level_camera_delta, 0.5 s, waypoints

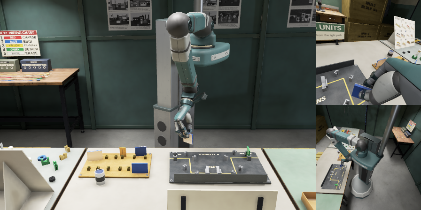R 122 600 1194, 28 89 -36, -83 3 -56, 2, tips 16 36 125, 21 51 126, 4 55 125. Base. Camera 728, -1 35 94, 100 2 0

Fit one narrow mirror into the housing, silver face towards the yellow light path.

R499500501500500500498t503511496i499498498m500498499 B513500497
